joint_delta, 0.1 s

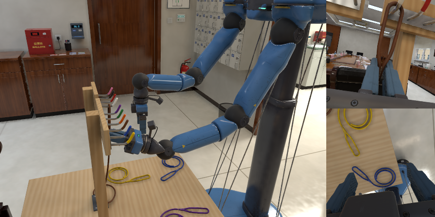R joints -24 40 62 0 -102 24, 610 18 222, 0 0 -100, 0 -100 0, 94. L joints 10 23 59 -21 33 -157, 760 296 350, 92 -3 38, -4 -100 0, 13. Torso joints 767. Base. Camera 725 1068 773, -19 -90 -40, -98 20 2

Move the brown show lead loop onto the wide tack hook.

R500499503500499500500 L500480561475462530487 B500500500
